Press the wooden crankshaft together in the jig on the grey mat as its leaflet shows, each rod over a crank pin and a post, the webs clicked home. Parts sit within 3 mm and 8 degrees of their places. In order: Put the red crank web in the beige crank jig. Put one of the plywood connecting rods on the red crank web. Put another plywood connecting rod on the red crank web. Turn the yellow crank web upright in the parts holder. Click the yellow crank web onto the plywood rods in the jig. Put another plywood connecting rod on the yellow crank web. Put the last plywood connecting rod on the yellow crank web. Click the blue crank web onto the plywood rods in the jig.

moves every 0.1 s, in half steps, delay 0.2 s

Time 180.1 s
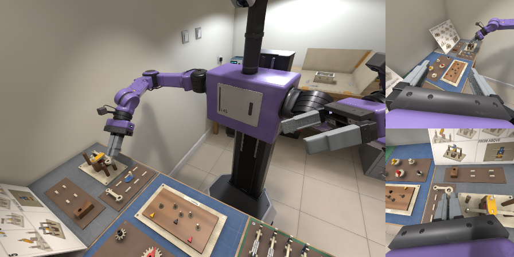C535 R415603365469566432409500542008e435575485 L544553317405532500510529595094e654591341

R452492510501594502500e482488405
R455494511501594502500e486482395
R458496514502594499500e491472392
R461498515502594499500e498468387
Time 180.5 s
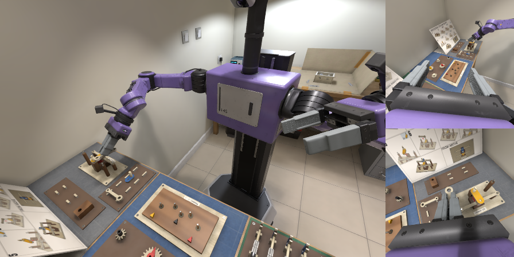C535 R407602366439565455441500581008e432573472 L544553317405532500510529595094e654591341

R463500516502594499500
R466502517500594500500
R471506518500594500500
R472510517502592499500
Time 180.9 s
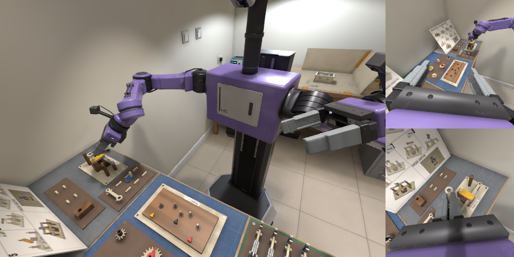C535 R401601368425566491489501599008e432568454 L544553317405532500510529595094e654591341

R478516514502584499500
R481522511502570499500
R490528507500546500500
R495528504500524500500
